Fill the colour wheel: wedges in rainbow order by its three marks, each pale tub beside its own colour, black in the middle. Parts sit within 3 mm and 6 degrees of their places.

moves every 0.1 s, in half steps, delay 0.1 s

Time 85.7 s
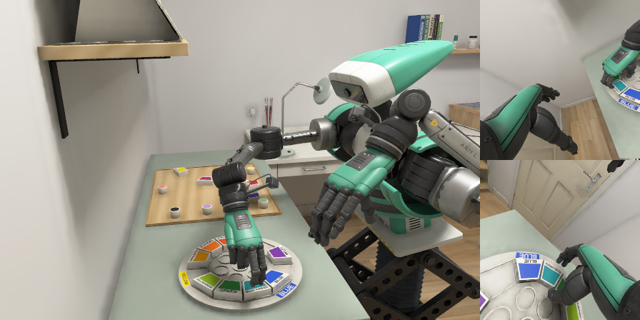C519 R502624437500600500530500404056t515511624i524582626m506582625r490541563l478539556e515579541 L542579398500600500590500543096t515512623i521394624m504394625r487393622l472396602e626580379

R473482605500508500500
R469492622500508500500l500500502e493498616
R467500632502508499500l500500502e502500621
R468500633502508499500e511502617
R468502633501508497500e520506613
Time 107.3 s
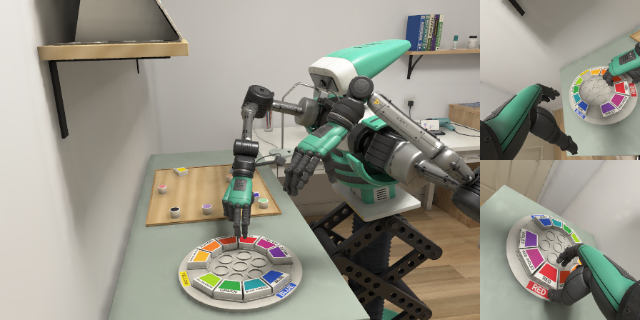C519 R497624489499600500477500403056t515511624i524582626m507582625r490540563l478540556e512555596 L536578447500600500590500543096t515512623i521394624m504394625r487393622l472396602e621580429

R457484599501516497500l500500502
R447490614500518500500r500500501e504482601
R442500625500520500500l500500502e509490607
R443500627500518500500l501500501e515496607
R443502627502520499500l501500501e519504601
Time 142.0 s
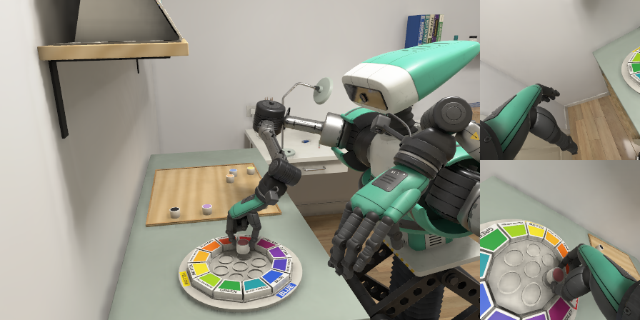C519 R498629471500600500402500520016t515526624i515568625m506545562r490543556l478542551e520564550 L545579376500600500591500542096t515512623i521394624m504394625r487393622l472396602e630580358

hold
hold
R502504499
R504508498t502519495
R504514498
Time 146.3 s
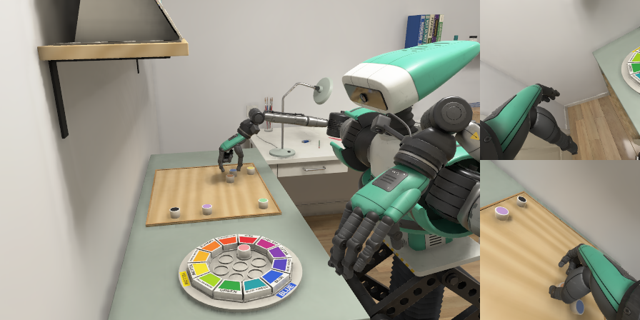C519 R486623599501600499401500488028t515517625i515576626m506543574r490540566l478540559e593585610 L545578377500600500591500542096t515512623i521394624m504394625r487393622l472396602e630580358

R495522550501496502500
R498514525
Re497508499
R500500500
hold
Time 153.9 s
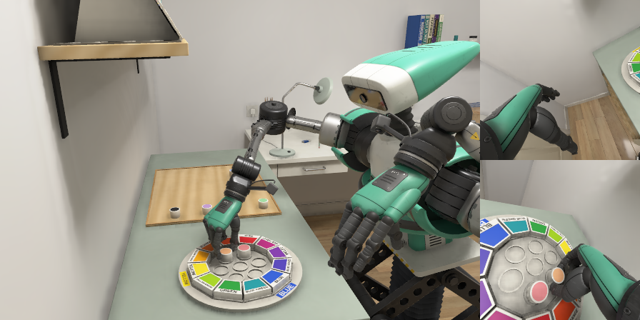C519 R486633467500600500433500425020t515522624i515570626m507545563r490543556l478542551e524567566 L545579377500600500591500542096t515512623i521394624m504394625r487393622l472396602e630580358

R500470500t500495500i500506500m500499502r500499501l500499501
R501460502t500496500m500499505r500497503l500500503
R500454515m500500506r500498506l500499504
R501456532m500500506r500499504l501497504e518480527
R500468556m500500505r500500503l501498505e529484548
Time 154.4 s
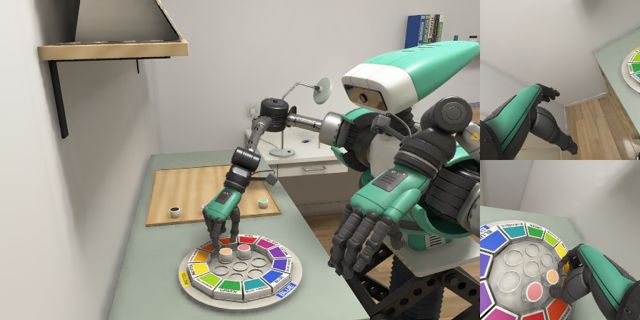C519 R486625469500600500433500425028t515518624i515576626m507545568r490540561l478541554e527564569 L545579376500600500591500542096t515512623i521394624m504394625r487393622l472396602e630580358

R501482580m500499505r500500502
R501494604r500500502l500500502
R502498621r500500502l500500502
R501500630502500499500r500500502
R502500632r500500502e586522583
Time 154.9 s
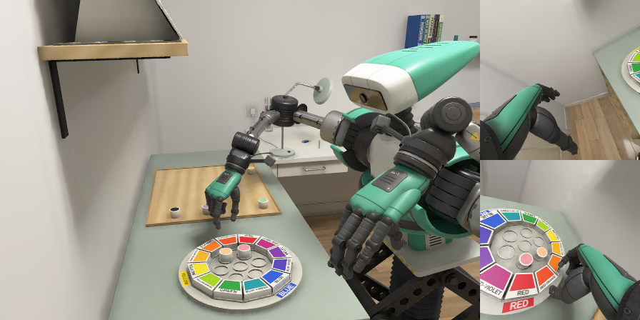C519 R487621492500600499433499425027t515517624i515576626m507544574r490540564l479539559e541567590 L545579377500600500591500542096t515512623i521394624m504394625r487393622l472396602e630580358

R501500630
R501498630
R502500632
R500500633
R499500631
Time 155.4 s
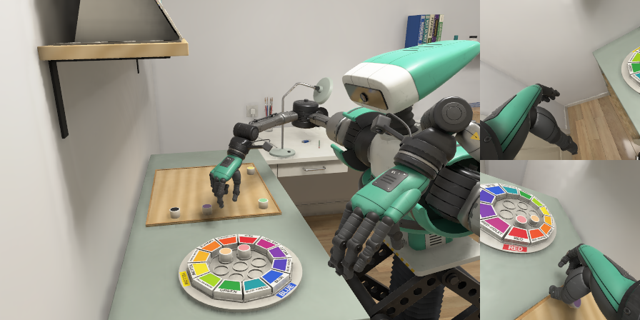C519 R487621526500600500433500425027t515517624i515576626m507544574r490540566l479539560e564574605 L545579377500600500591500542096t515512623i521394624m504394625r487393622l472396602e630580358

R501500630
R501498630
R502500632
R501500630e549518507
R501500630e536518502
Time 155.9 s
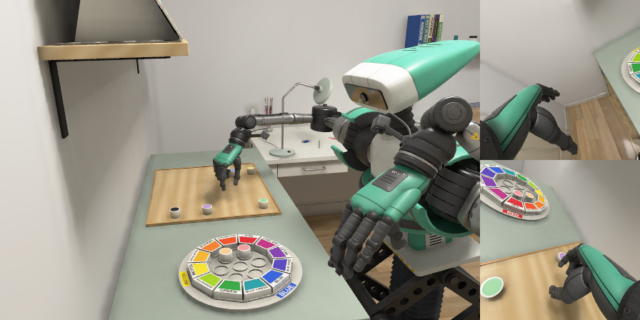C519 R488621559500600500433500425027t515517624i515576626m507544574r490540566l479539560e580579609 L545578377500600500591500542096t515512623i521394624m504394625r487393622l472396602e630580358

R501500630e527514502
R499498631e518508501
R501500630e509502501
R501500630e497500499
R501502630e488496498
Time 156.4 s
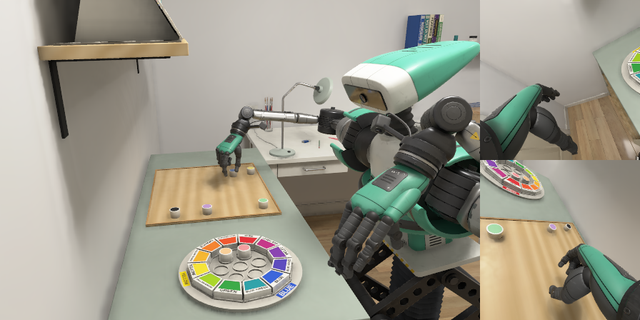C519 R488621592500600499433500425027t515517624i515576626m507544574r490540566l479539560e584581610 L545578377500600500591500542096t515512623i521394624m504394625r487393622l472396602e630580358

R501508626
R501514610
R501518593
R501522569
R501522548
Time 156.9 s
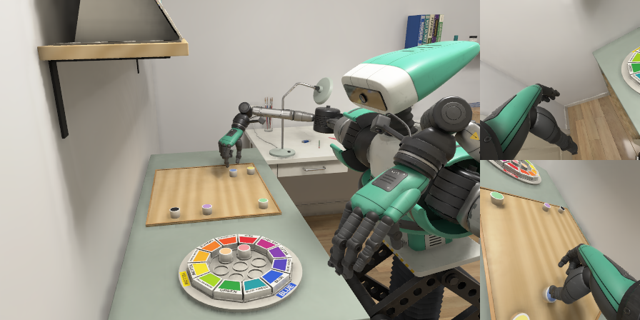C519 R488624620500600499434500425027t515517624i515576626m507544574r490540566l479539560e577579609 L545578377500600500591500542096t515512623i521394624m504394625r487393622l472396602e630580358

R499514524
hold
hold
hold
hold
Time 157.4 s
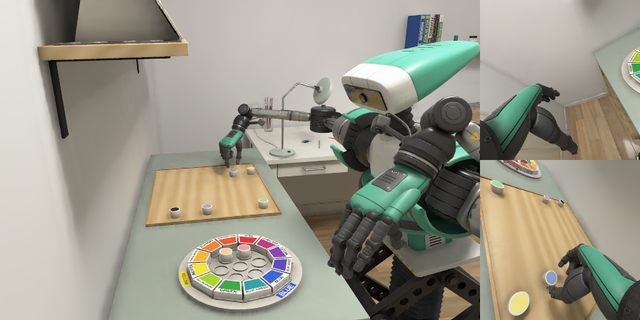C519 R488627624500600500434500425027t515517624i515576626m507544574r490540566l479539560e576579608 L545578377500600500591500542096t515512623i521394624m504394625r487393622l472396602e630580358

hold
R499500498
hold
hold
R500500500
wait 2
R500510500
R500520500
R502528499
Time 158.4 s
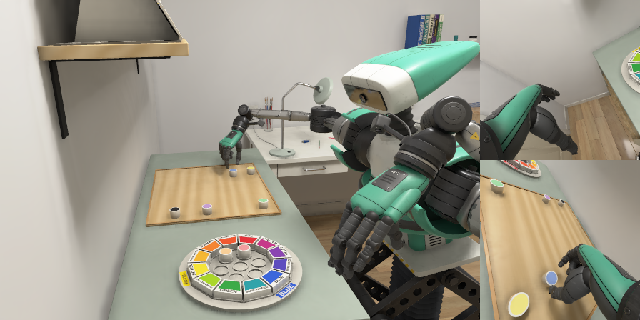C519 R488628624500600500433500425027t515517624i515576626m507544574r490540566l479539560e576579608 L545578377500600500591500542096t515512623i521394624m504394625r487393622l472396602e630580358

R500530500
R500526500
R500518500
hold
hold
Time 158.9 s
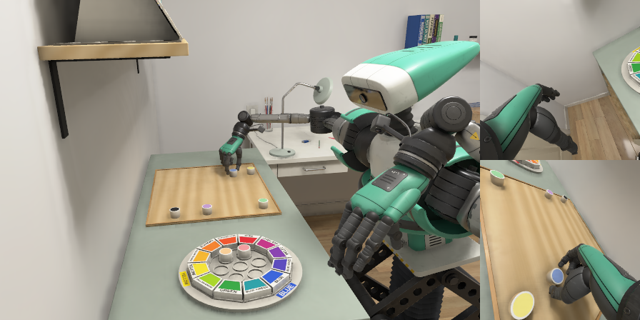C519 R488635624501600500433500425027t515517624i515576626m507544574r490540566l479539560e575579608 L545578377500600500591500542096t515512623i521394624m504394625r487393622l472396602e630580358

hold
Rt500505500i500493500
R500500500
Rt500505500i500493500
Rt500504500i500493500
Rt500504500i500493500
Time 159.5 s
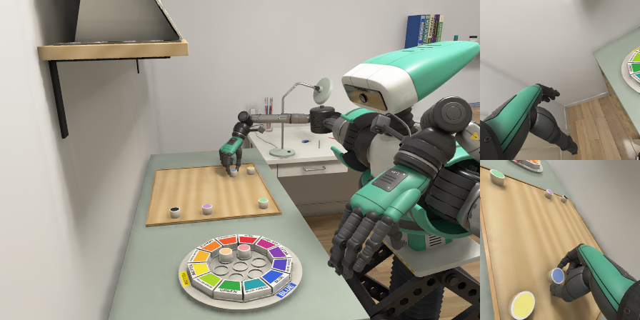C519 R488635624500600500433500425019t515522624i515569626m507544574r490540566l479539560e575579608 L545578377500600500591500542096t515512623i521394624m504394625r487393622l472396602e630580358

Rt501504499i501494498l500500499
Rt501512497i502487496m500500497r500501498l500500498
Rt502520494i503481493r500500497l501500497
R500490500t502521495i503481494m500500497r500500497
R500472500t502521494i503480493m500500497r500500497l501501497
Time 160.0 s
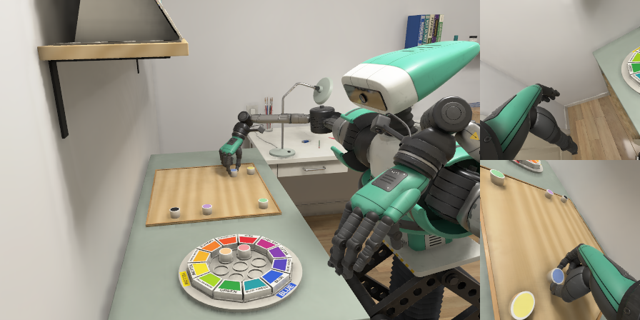C519 R488634624501600500433500425017t515523624i515566625m507544571r490540563l479539557e575579608 L545578377500600500591500542096t515512623i521394624m504394625r487393622l472396602e630580358

R501458491m500500497r500500497
R503454477m500500497r500500497l500500498
R506454454t501520495m500500497r500500497l500500498
R508454433
R509462409t501521495m500500497r500501498l500501498
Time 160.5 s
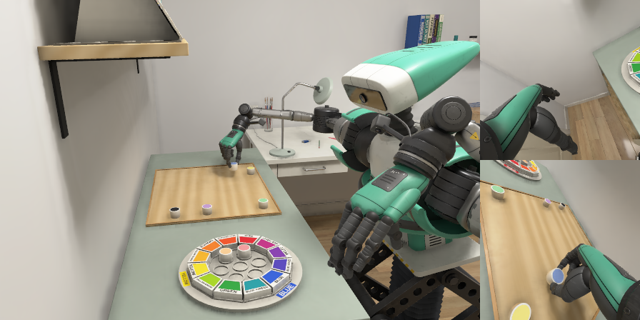C519 R489623616500600500433501425017t515523624i515566625m507544566r490540559l479540553e580580609 L545578377500600500591500542096t515512623i521394624m504394625r487393622l472396602e630580358

R510478387e536516502
R512494371e534520498
R513500366m500501498r499501499l500501499
R513498366
R515500367
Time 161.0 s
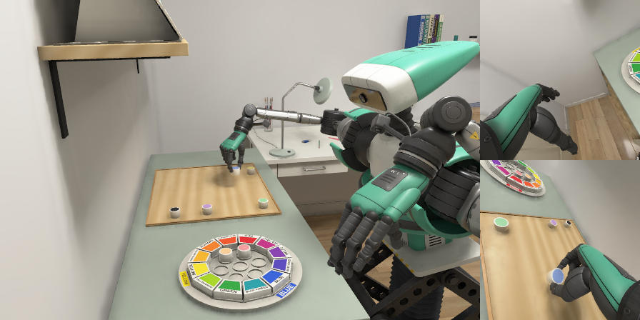C519 R492621585500600501433501425017t515523624i515566625m507545563r490542557l478542552e588583610 L545578377500600500591500542096t515512623i521394624m504394625r487393622l472396602e630580358

R514498366r500501499l500500499
R512500365
R513500366
R513500366
R515500367
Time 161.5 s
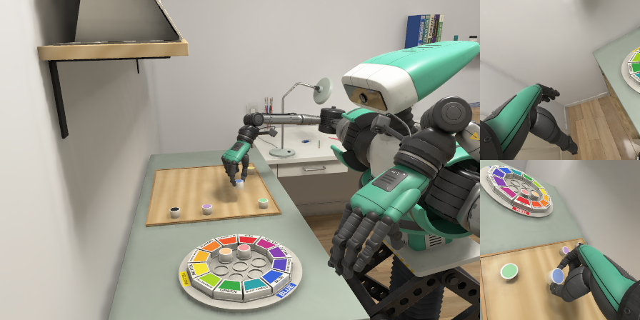C519 R495621551500600501433501425017t515523624i515566625m507545563r490543556l478542551e582580609 L545578377500600500591500542096t515512623i521394624m504394625r487393622l472396602e630580358

R514500366
R513498366
R513498366e414474476
R513498368e404464465
R513498368e402458453
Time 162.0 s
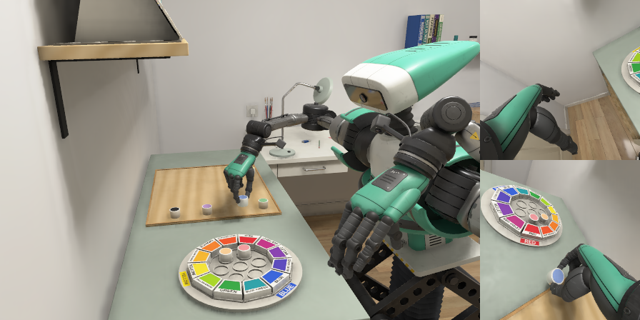C519 R498621517500600501434501425017t515523624i515566625m507545563r490543556l478542551e562574604 L545578377500600500591500542096t515512623i521394624m504394625r487393622l472396602e630580358

R515500367
R514500366
R514500366
R513500366e406468401
R513498366e416466390
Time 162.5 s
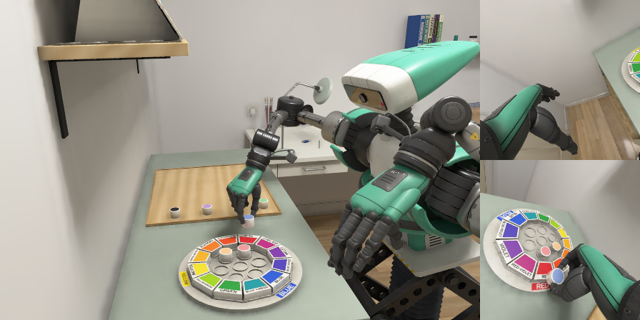C519 R502621483500600501434501425017t515523624i515566625m507545563r490543556l478542551e536565584 L545578377500600500591500542096t515512623i521394624m504394625r487393622l472396602e629580358

R513498366e426474384
R512500375e441482388
R512512395
R507516419
R502520443
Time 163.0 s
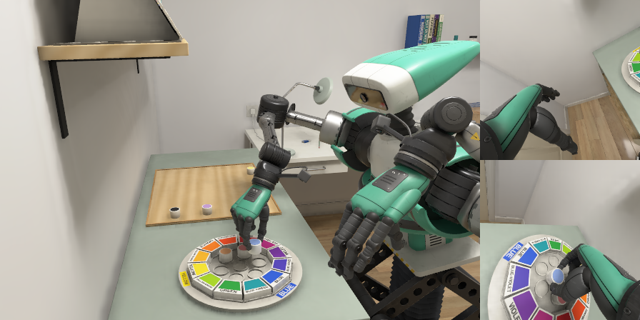C519 R505623454500600501434501425017t515523624i515566625m507545563r490543556l478542551e522561557 L545579376500600500591500542096t515512623i521394624m504394625r487393622l472396602e630580358

R501526467
R501532487
R501528497
R499516503
hold
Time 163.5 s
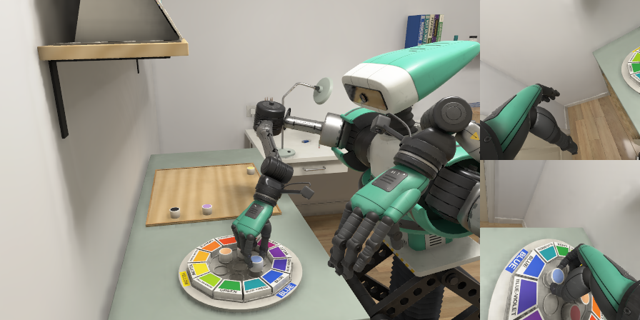C519 R505629450500600500433500425017t515523624i515566625m507545563r490543556l478542551e520565552 L545578377500600500591500542096t515512623i521394624m504394625r487393622l472396602e630580358

hold
hold
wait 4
R500504500
R500508500
R500512500
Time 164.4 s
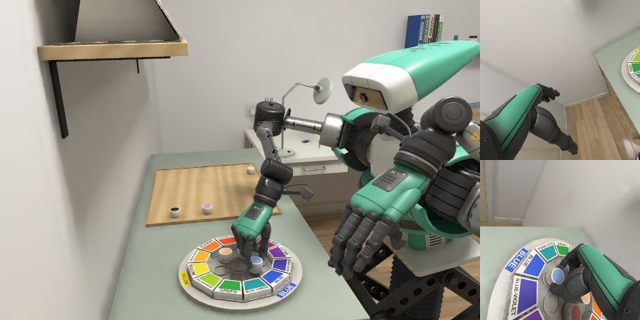C519 R505630450500600500433500425017t515523624i515566625m507545563r490543556l478542551e520565553 L545579376500600500591500542096t515512623i521394624m504394625r487393622l472396602e630580358

R500514500e499500498
R500514500
R500512500
hold
hold
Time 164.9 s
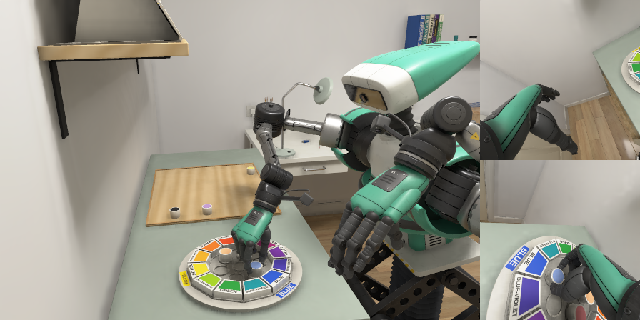C519 R505633450500600500433500425017t515523624i515566625m507545563r490543556l478542551e520566552 L545578376500600500591500542096t515512623i521394624m504394625r487393622l472396602e630580358

hold
R500504500t501516496i503485496
Rt500506499i501495499
Rt500499500i500501500
R500502500t500499500i499501500
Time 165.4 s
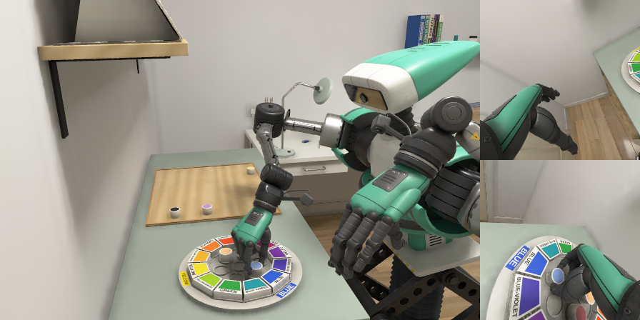C519 R505633450500600500433500425019t515522624i515567626m507545563r490543556l478542551e520566552 L545578377500600500591500542096t515512623i521394624m504394625r487393622l472396602e630580358

R500494500t500498500i500501500
R500484500t500498500i500502500
R502470499t500495500i500507500m500500502r500499501l500499501
R501460502t500495500i500507500m500499506r500497503
R498454516t500498500m500498507r500498506l501498505
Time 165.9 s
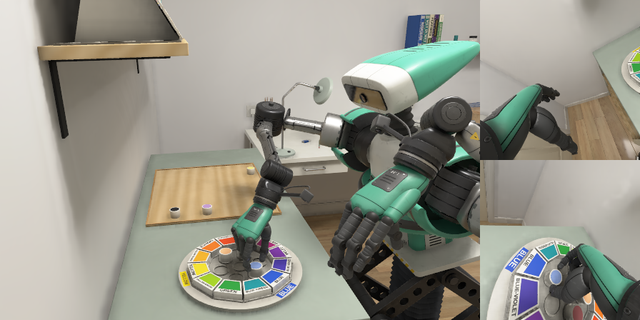C519 R505630450500600500433500425026t514518624i515573626m507545564r490542557l478541551e520565552 L545578377500600500591500542096t515512623i521394624m504394625r487393622l472396602e630580358

R495456535500498500500m499499507l501499504
R493468560500496500500t501501500m499500505r500500503e522486562
R490480583500494500500m500501504r500500502l500500502e532494586
R488492609500494500500r500500502e547506604
R485496628500494500500m500500501r500500502l500500502e563516617
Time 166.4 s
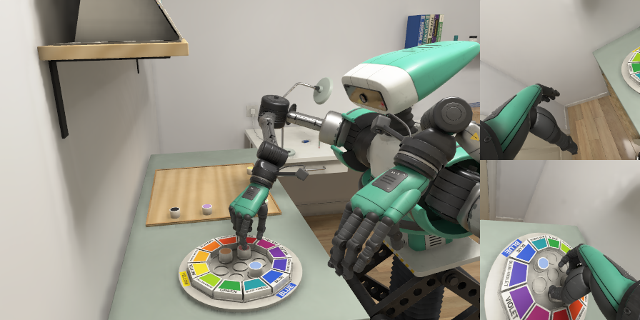C519 R503622464500600500436500424027t515517624i515576626m506544574r490540563l478539556e525562564 L545579376500600500591500542096t515512623i521394624m504394625r487393622l472396602e630580358

R485500637500492500500r500500502e579526623
R485500639501492497500r500500502l501500502e589530612 Le500500500
R487500638501492497500e597534600
R488498640502492499500e605530588
R492504640502492499500l500500501
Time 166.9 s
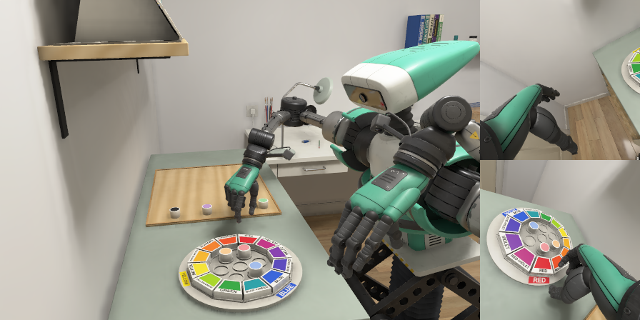C519 R500621501500600499441500419027t515517624i515576626m506543574r490540566l479539559e550570597 L545579377500600500591500542096t515512623i521394624m504394625r487393622l472396602e630580358

R492500638502492499500
R492498640502492499500
R495500641502492499500
R499500640502492499500
R501500639502492499500
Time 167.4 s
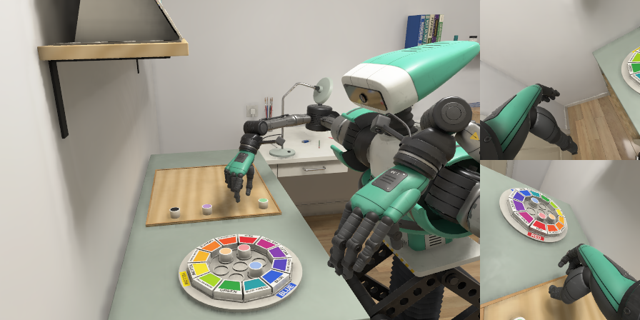C519 R499622536500600500447500415027t515517624i515576626m506543574r490540566l479539560e576578608 L545578377500600500591500542096t515512623i521394624m504394625r487393622l472396602e630580358

R501498641502492499500
R503500640502492499500e555522502
R506500641502492499500e541522500
R508500640501492497500
R510496639501492497500
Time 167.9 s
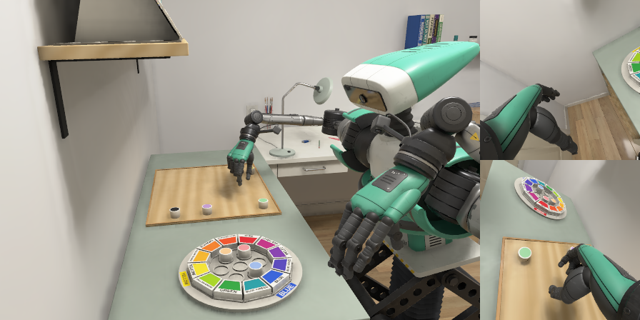C519 R500621571500600500453499412027t515517624i515576626m506543574r490540566l479539560e590583610 L545578377500600500591500542096t515512623i521394624m504394625r487393622l472396602e629580358

R513500638502492499500
R513500638502492499500
R514500640502492499500
R514502640502492499500e478496499
R514504635502492499500e466498497
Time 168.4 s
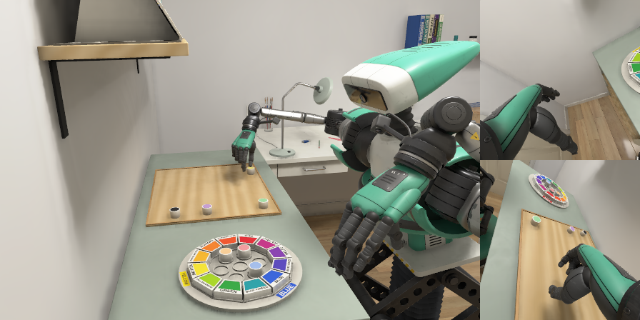C519 R504622606499600499459499409027t515517624i515576626m506543574r490540566l479539560e590583610 L545579377500600500591500542096t515512623i521394624m504394625r487393622l472396602e629580358

R514512618502494499500e461494499
R512516599502494499500e462484499
R509522572
R504522550504498498500
R502514525
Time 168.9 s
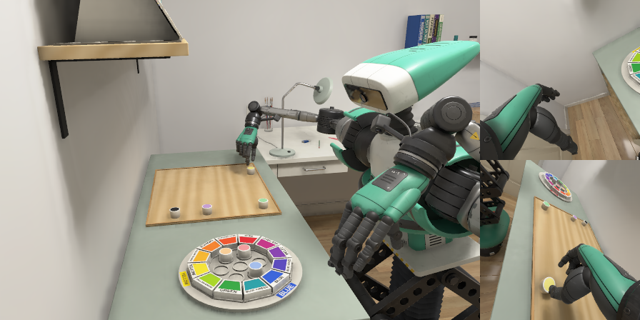C519 R507626629500600499463499407027t515517624i515576626m506543574r490540566l479539560e582581609 L545578377500600500591500542096t515512623i521394624m504394625r487393622l472396602e630580358

R500504511
hold
hold
hold
R500510500
R500522500500498500500
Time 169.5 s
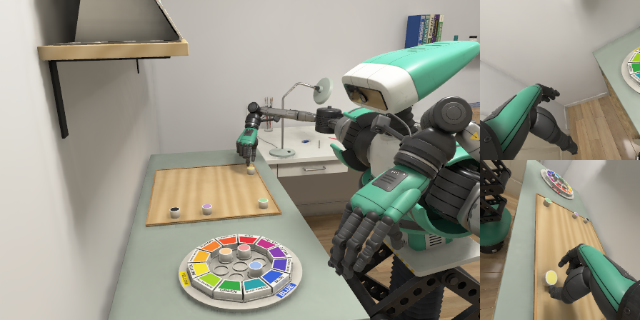C519 R507628630500600500463500407027t515517624i515576626m506543574r490540566l479539560e581580609 L545578377500600500591500542096t515512623i521394624m504394625r487393622l472396602e630580358

R500530500
R499528498
R500524500
R502518499
hold
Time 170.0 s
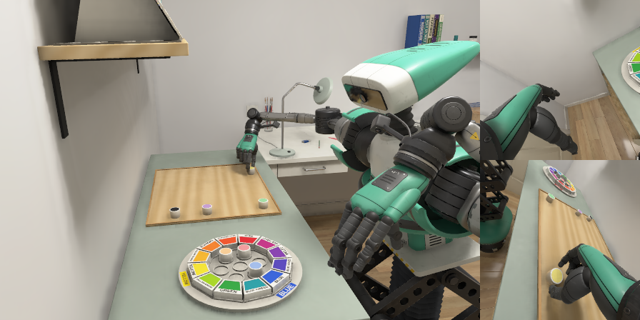C519 R507634630500600500464500407027t515517624i515576626m506543574r490540566l479539560e581581609 L545578377500600500591500542096t515512623i521394624m504394625r487393622l472396602e630580358

R500502500
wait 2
Rt500503500i500496500
Rt500505500i500494500
Rt500505500i500494500
Rt500504500i500494500
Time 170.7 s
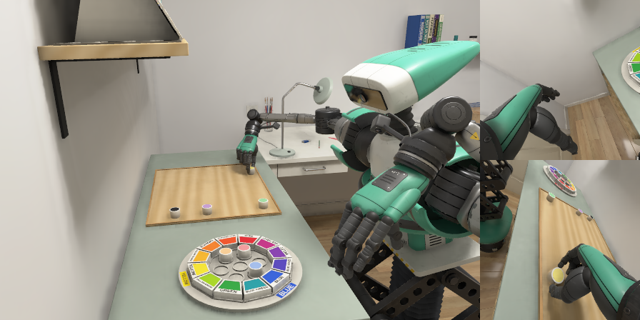C519 R507635630500600500464500407022t515521624i515571626m506543574r490540566l479539560e581581609 L545578377500600500591500542096t515512623i521394624m504394625r487393622l472396602e630580358

Rt500504500i500494500
Rt500499500i500498500
Rt500507499i501492498m500500499r500500499l500500499
Rt501515496i502485495m500500497r500500497l500500497
R500496500t502521494i503480493l501500497
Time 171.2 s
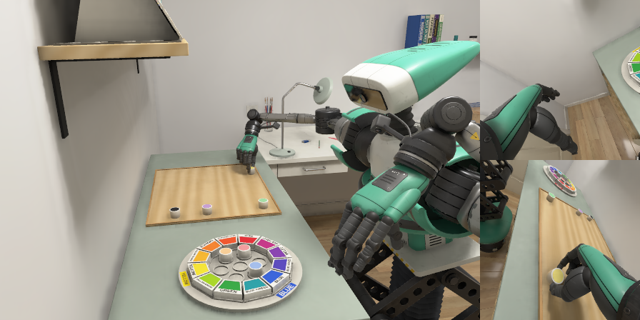C519 R507634630500600500464500407018t515522625i515567626m506543574r490540566l479539559e581581609 L545578377500600500591500542096t515512623i521394624m504394625r487393622l472396602e630580358

R500482500m500500497r500500497
R501466497t501521495m500500497r500500497l501501498
R499456483m500500497l500500498
R497454467500496500500m500500497r500500497l500500498
R492454440500492500500m500500497l500500498
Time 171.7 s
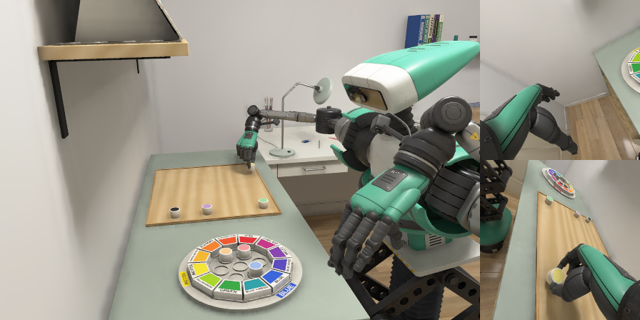C519 R507628628500600500464500407016t515524624i516566625m506544568r490540561l479540555e582581609 L545578377500600500591500542096t515512623i521394624m504394625r487393622l472396602e630580358

R490456420499490498500t502521494m500500497r500501497l500501498
R486470395499488498500
R484484376500486500500m500501497l500501498e510510498
R484496366498486501500r500501499
R484498366498486501500
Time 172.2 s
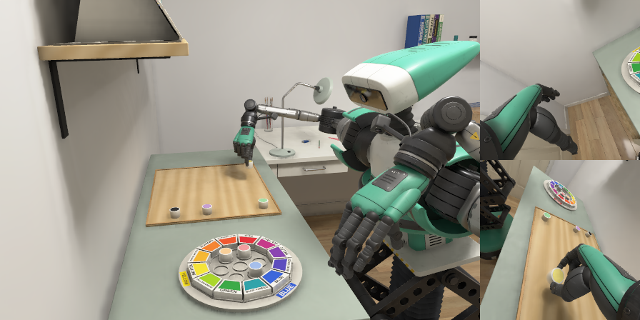C519 R504621607500600501472501404016t515524624i516566625m506544564r490541558l478541552e585581610 L545578377500600500591500542096t515512623i521394624m504394625r487393622l472396602e629580358

R484500366497484499500
R483500364497484499500r499501499l500501499
R480500363498484501500
R481500364498484501500
R481500364498484501500
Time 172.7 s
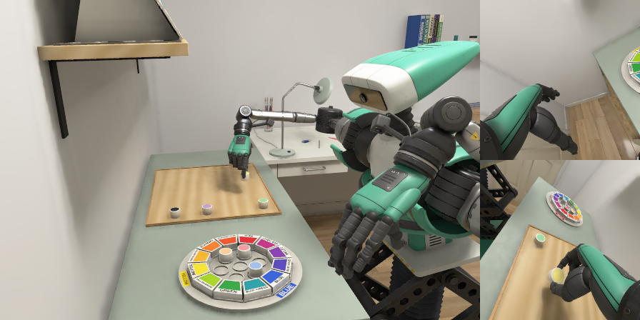C519 R499620570500600501487501401017t515524624i516567625m506545563r490542556l478542551e578579609 L545578377500600500591500542096t515512623i521394624m504394625r487393622l472396602e629580358

R483500364498486501500
R483500364498486501500
R483500364498484501500e419470474
R481500364498484501500e411466460
R481498364498486501500e410466452
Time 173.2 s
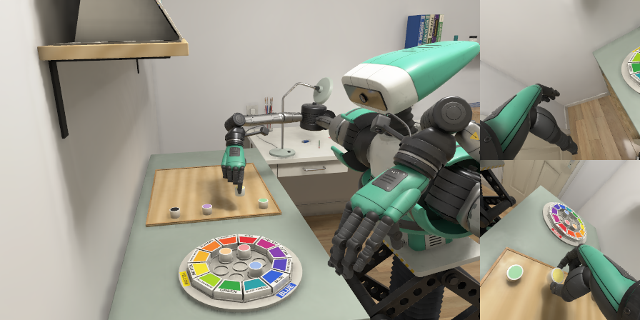C519 R495620536500600500500500400017t515524624i516567625m506545563r490542556l478542551e559573603 L545578377500600500591500542096t515512623i521394624m504394625r487393622l472396602e630580358

R481502364500486500500
R480500363498484501500
R480500363498484501500
R481500364498486501500e417478414
R481498364498486501500e421480401
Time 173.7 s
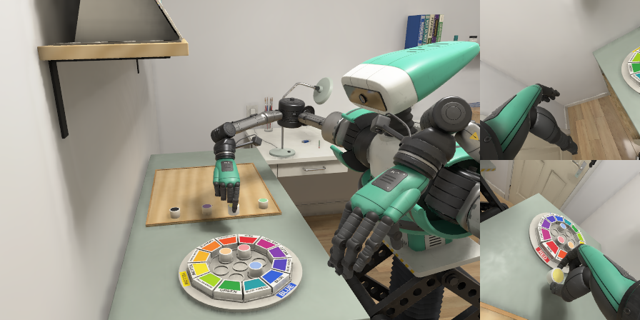C519 R490620502501600501514500401017t515524624i516567625m506545563r490542556l478542551e536567585 L545578377500600500591500542096t515512623i521394624m504394625r487393622l472396602e629581358

R481498364498484501500e428486394
R482500362499484503500e433500385
R482502366499486503500e446500384
R484508381498488501500e457510390
R486514402498490501500e470514404
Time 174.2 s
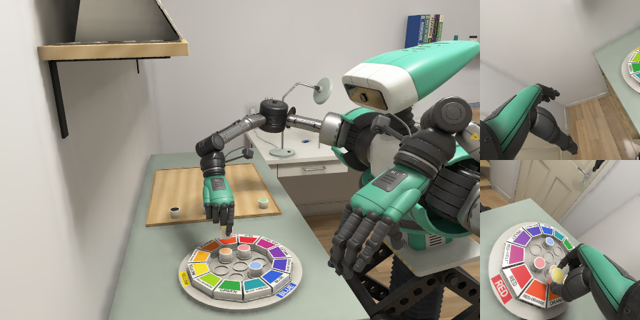C519 R486621468501600501527500404017t515524624i516567625m506545563r490542556l478542551e521566557 L545579376500600500591500542096t515512623i521394624m504394625r487393622l472396602e629580358

R489522429498492501500e482514427
R492524451499494503500e489514448
R494530476e493518473
R498532490e495520489
R498524501e501508502
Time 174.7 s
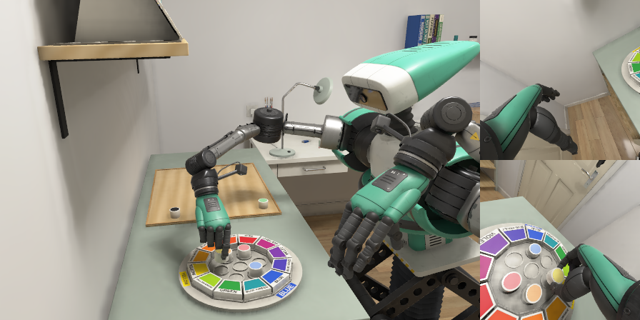C519 R484627454500600501532500405017t515524624i516567625m506545563r490542556l478542551e518570545 L545579376500600500591500542096t515512623i521394624m504394625r487393622l472396602e629580358

Rt503520494i502481494r500501500e501502502
hold
hold
hold
R498504501
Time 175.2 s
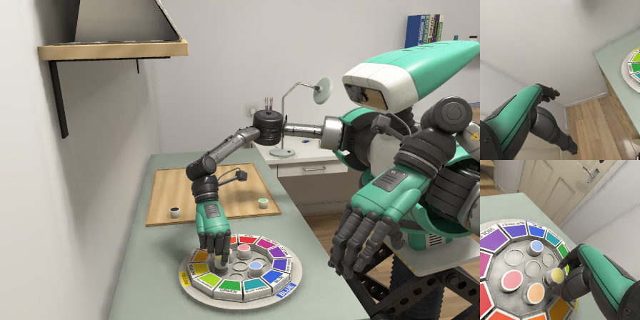C519 R484629454500600500532500405016t517524624i515567625m506545563r490543556l478542551e518570545 L545579376500600500591500542096t515512623i521394624m504394625r487393622l472396602e630580358

R498508501
R500512500
R502514499
R502516499
R501514502
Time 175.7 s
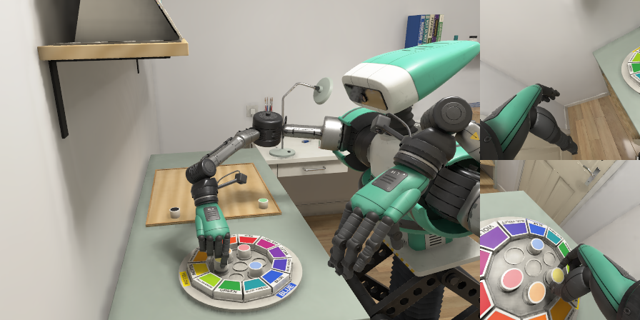C519 R484631454500600500532500405016t517524624i515567625m506545563r490543556l478542551e518572545 L545579376500600500591500542096t515512623i521394624m504394625r487393622l472396602e630580358

R501508502t500520494
hold
hold
hold
R500502500t500510498i501490498
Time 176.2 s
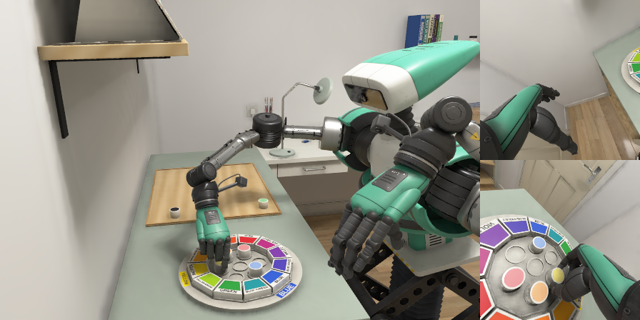C519 R484633455500600500532500405018t516523624i515567626m506545563r490543556l478542551e518573545 L545578377500600500591500542096t515512623i521394624m504394625r487393622l472396602e630580358

R500504500t501500500i500499500
R500502500t500499500i500501500
R500500500t500499500i500501500
R500494500t500498500i500502500
R500484500t500498500i500502500
R500470500t499494500i500507500m500499504r500498503l500498503
R499460503t499496500m500498507r500497504l500499503
R497454514t499498500m500499507r500498506l501498506e502476510
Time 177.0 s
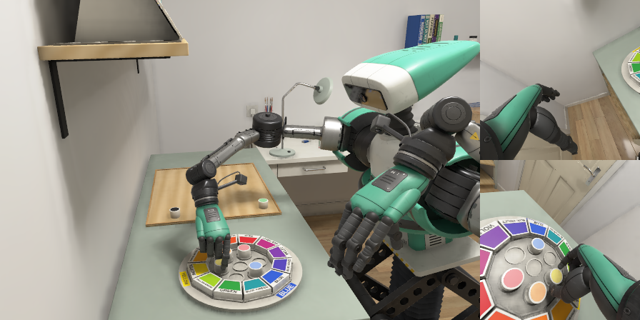C519 R484630455500600500532500405026t516518624i514574626m506544565r490541558l478541552e518571546 L545579377500600500591500542096t515512623i521394624m504394625r487393622l472396602e630580358

R495456530m500500506l501499503e506474524
R490466552m500501504e508484538
R487478571m500501503r500500502l500500502e511494552
R482492595r500500502e518500566
R480498611r500500502e523502575
